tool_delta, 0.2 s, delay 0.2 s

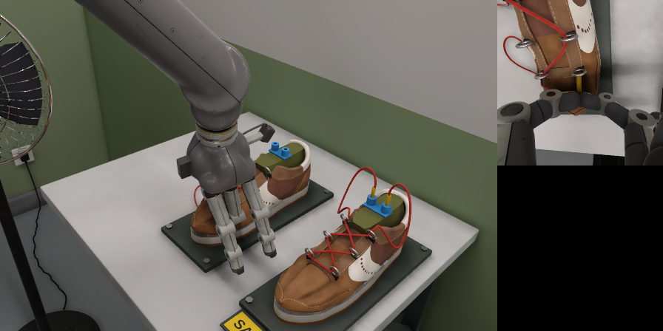R -37 477 601, 0 97 23, 52 20 -83, 0, tips 0 -12 158, 30 114 165, 0 7 161, -30 115 165. Camera 551, 1 54 84, 100 -3 0

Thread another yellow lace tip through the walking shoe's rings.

R515498501502506506500t500505497i500500500m500493495r500499500
